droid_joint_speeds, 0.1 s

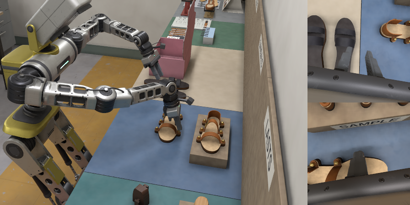R joints 77 -16 -81 32 -120 73 44, 592 86 45, 30 3 -95, 11 -99 0, 0. L joints 74 89 -77 119 -103 60 23, 435 378 136, 49 -8 -87, -17 -99 0, 33. Torso joints 358. Base. Camera 743 -1198 965, -18 83 -53, 97 22 2

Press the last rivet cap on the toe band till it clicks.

[0.00, -0.01, 0.00, -0.01, 0.00, 0.00, 0.00, 1.00, 0.00, 0.00, 0.00, 0.00, 0.01, -0.01, -0.01, 0.70, 0.000, 0.000, 0.000, 0.00]
